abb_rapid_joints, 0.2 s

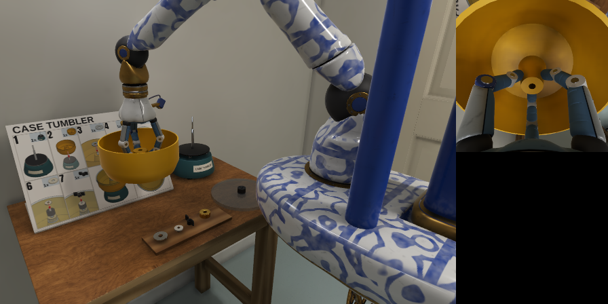R joints -39 36 -5 94 3 50 -137, 469 288 216, 1 0 -100, -98 18 -1, 35, tips 0 -24 145, 22 12 145, -23 13 146. Torso joints 572. Base. Camera -223 613 510, 68 -63 -36, -67 -74 3
MoveAbsJ [-38.8,35.7,-4.9,93.8,3.2,50.4,-137.0], vmax, fine, tool0;
g_MoveTo 34.9;
Set_thumb [0.0,-24.4,145.1];
Set_index [21.8,12.2,145.4];
Set_middle [-23.4,13.2,145.8];
Set_torso [572.1];
Set_base [0.0,0.0,0.0];

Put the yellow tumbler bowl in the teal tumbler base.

MoveAbsJ [-34.0,32.3,-5.6,94.4,2.9,53.6,-139.8], vmax, fine, tool0;
g_MoveTo 20.3;
Set_thumb [0.0,-1.0,133.4];
Set_index [-8.1,-2.7,126.5];
Set_middle [8.4,-5.0,124.9];
Set_base [-0.2,0.1,0.0];
